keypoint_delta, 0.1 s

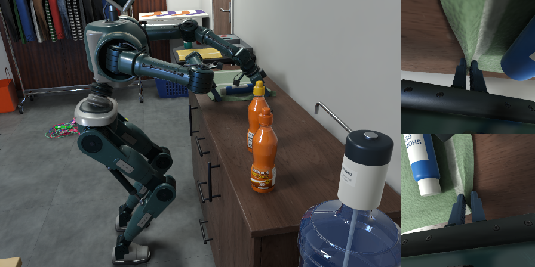R 58 557 1478, 49 87 12, 15 5 -99, 12. L 280 556 1514, 56 82 6, -2 -7 100, 8. Base. Camera 1374, -2 44 90, 100 4 0

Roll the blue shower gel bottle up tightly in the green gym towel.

R500488507500503489498501500 L500489508497503490497501499
